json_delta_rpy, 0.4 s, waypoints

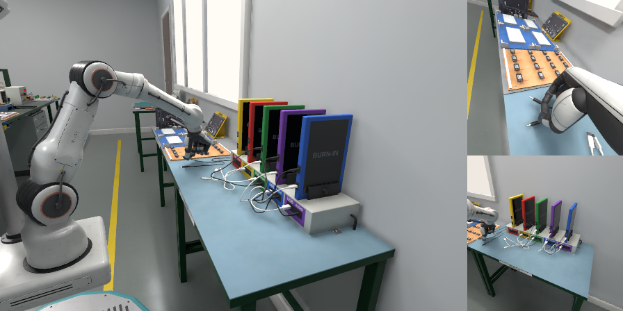R 602 378 29, -19 19 -96, 74 67 -2, 0, tips 24 56 155, 27 74 157, 9 64 89, -15 61 80, -31 59 73. Base. Camera 187 -812 452, 47 83 -30, 88 -48 2

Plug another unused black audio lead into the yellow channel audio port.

{"arm": {"position": {"x": 12.0, "y": -14.4, "z": 15.1}, "rotation": {"roll": -0.8, "pitch": 0.2, "yaw": -17.0}, "thumb": {"thumb_x": 2.0, "thumb_y": 12.0, "thumb_z": -6.0}, "index": {"index_x": 2.1, "index_y": -11.0, "index_z": -7.0}, "middle": {"middle_x": 0.0, "middle_y": 0.2, "middle_z": 0.2}, "ring": {"ring_x": -0.3, "ring_y": 0.1, "ring_z": -0.3}, "little": {"little_x": 0.8, "little_y": -0.3, "little_z": 0.9}}, "base": {"forward": 0.1, "left": 0.0, "turn_left": 0.0}}
